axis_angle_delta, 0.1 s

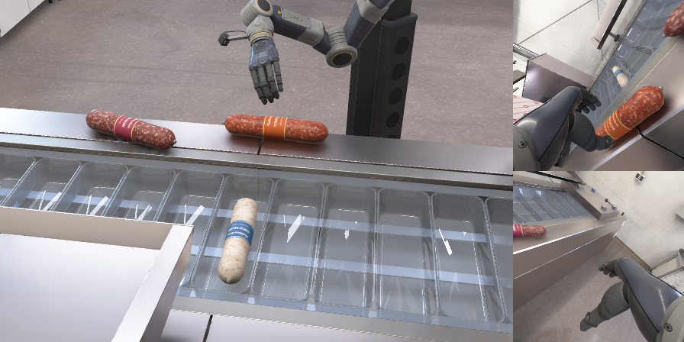R 429 -319 1147, 9 14 -99, 91 -42 2, 96, tips 15 -12 123, 21 106 124, 4 106 125, -13 107 122, -28 104 102. L 455 166 1002, -4 49 -87, -70 -64 -33, 62, tips 15 -9 124, 21 -85 126, 4 -85 126, -13 -86 122, -27 -88 109. Camera 1350 1362 1811, -48 -67 -57, -81 59 -1

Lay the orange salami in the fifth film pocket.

right position: 0.0 0.0 0.0; rotation: -0.70 -0.71 -0.02 0.1
left position: 0.1 0.1 -0.1; gripper: 6.3; thumb: 0.0 0.2 0.0; index: 0.0 -0.2 0.0; middle: 0.0 -0.2 0.0; ring: 0.0 -0.2 0.0; little: 0.0 -0.1 -0.1
